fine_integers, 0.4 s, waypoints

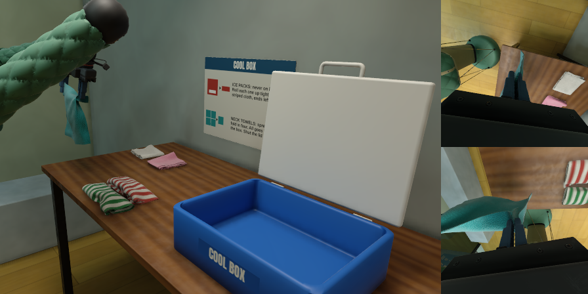R 614 4 342, -7 22 -97, -2 -98 -22, 4. L 643 222 342, -14 1 -99, 98 -14 -14, 4. Camera -76 -1317 525, 74 61 -27, 64 -77 3
61432,448,34152,-29181,209,1127,439,64290,22227,34166,-22912,-19922,1465,362

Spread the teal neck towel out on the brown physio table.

61428,409,34090,-29189,208,1117,641,64319,22136,34101,-22915,-19927,1467,609
